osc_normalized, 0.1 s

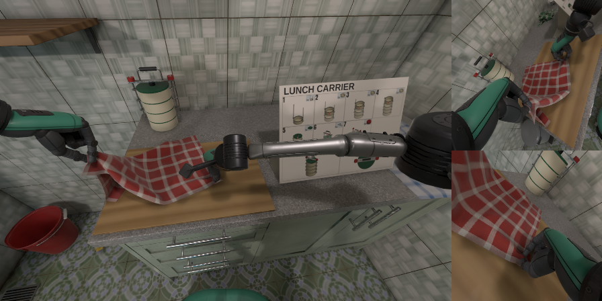R 440 41 932, 0 1 -100, 90 43 0, 0, tips 16 35 122, 16 56 123, 7 43 71, -10 40 63, -21 39 57. L 362 303 1100, -1 -2 -100, -88 48 0, 0, tips 8 -46 121, 18 -50 124, 7 -46 62, -11 -43 55, -22 -42 51. Base. Head 0 40. Camera 114 0 1364, 72 0 -69, 0 -100 0

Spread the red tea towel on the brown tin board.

[0.000, 0.000, 0.000, 0.000, 0.000, 0.000, 1.00, 0.001, 0.016, -0.004, 0.008, -0.014, -0.004, 0.000, 0.000, 0.000, 0.000, 0.000, 0.000, 0.003, -0.006, -0.003, 0.000, 0.000, 0.000, 0.000, 0.000, 0.000, 1.00, 0.000, 0.000, 0.000, 0.000, 0.000, 0.000, 0.000, 0.000, 0.000, 0.000, 0.000, 0.000, 0.000, 0.000, 0.000, 0.000, 0.000, 0.000, 0.000, 0.000]
